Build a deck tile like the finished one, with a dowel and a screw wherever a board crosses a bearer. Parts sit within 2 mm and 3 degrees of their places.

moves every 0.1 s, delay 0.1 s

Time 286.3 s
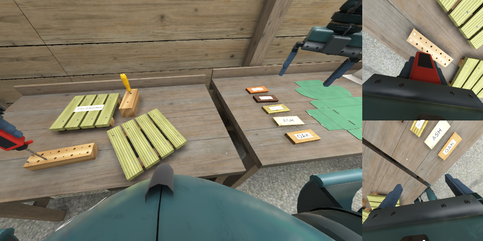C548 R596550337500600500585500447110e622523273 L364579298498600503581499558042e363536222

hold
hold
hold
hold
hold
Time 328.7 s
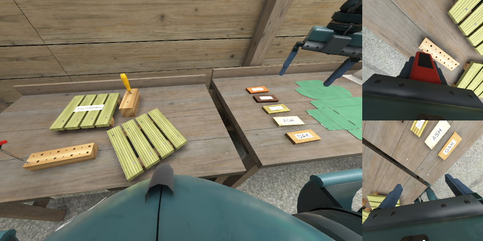C548 R596550337500600500585500447110e623523272 L349576295500600500581500558042e363536223

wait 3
L501499500
hold
hold
L500499500
L500500500
L501504498501500501500
L503508496503500501500
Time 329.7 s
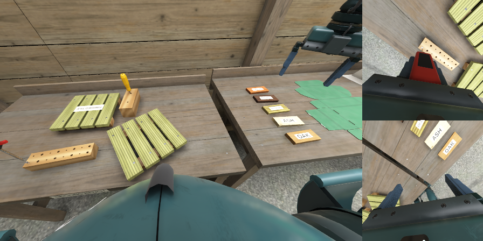C548 R596550337500600500585500447110e623523272 L349576295500600500581500558042e363536223

L502508497
L500506498
L500505500
L500507501
L501507501
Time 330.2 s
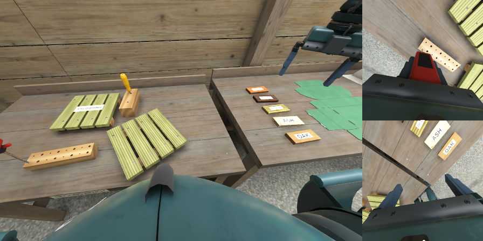C548 R596550337500600500585500447110e622523273 L349579294499600503581499558042e363537220

L500506501500500500500
hold
L500505500
L500503500
L500500500
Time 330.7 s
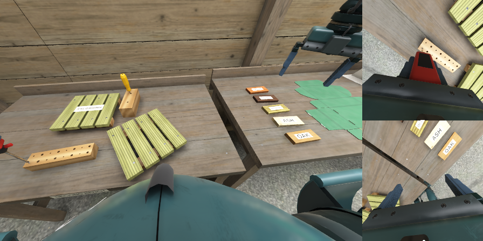C548 R596550337500600500585500447110e622523273 L349579295498600503581500558042e363537220

L500497500
L500494500
L500489500
L500487500
L501484500
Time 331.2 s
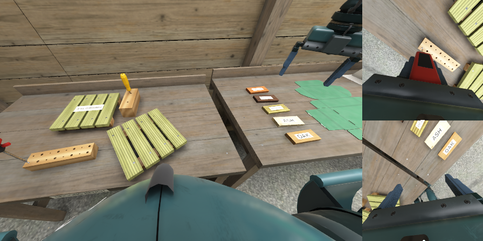C548 R596550337500600500585500447110e623523272 L349577294499600503581500558042e363536221

L501482500
L500481500
L500483500
L500490499
L500496500
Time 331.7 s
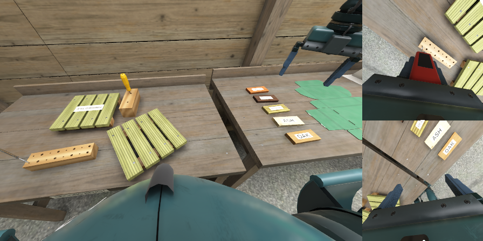C548 R596550337500600500585500447110e623523273 L349569294498600503581500558042e363535222

hold
hold
hold
L509493504499500499500
L519488510498500499500
L532487518e502490519
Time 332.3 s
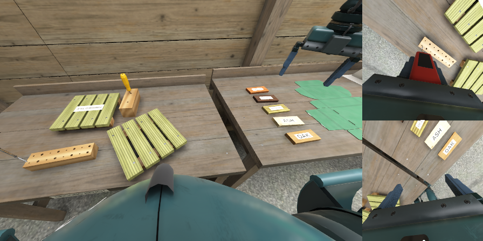C548 R596550337500600500585500447110e623523273 L351567295499600502581499558042e364535224

L541489523498500499500e502489522
L544491525e504488525
L545496526
L546497526
L546498526
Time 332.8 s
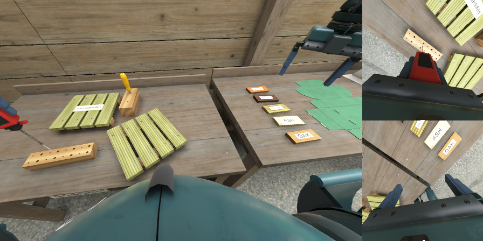C548 R596550337500600500585500447110e623523273 L372562307500600500581500558042e365529236

L546499526
L546499526
L546499526
L546499526
L546499526
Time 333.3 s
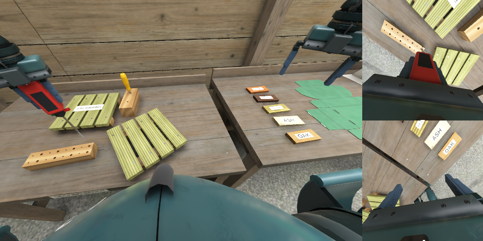C548 R596549337500600500585500447110e623523273 L397562321500600499581500558042e371525254

L546499526e522492535
L546498526e525490534
L545499526e528491533
L545499526
L546499526
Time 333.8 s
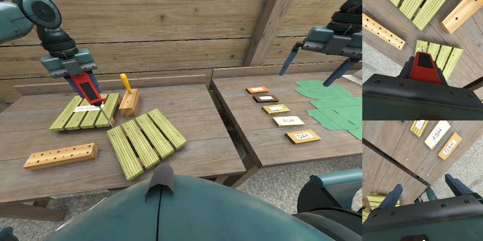C548 R596550337500600500585500447110e623523272 L422562336500600499581500558042e384521273

L546499526
L545499525
L545499525501500500500
L543499524e543497523
L536500520e539496518
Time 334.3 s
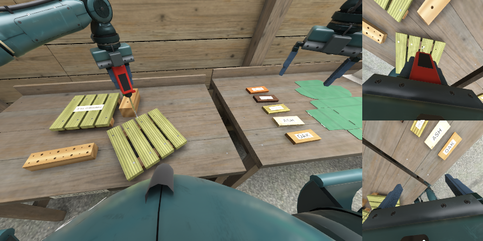C548 R596550337500600500585500447110e623523272 L446562350500600499581500558042e404520289

L528501516e532499513
L520503512e524501509
L515505509
L508504504
L503501501
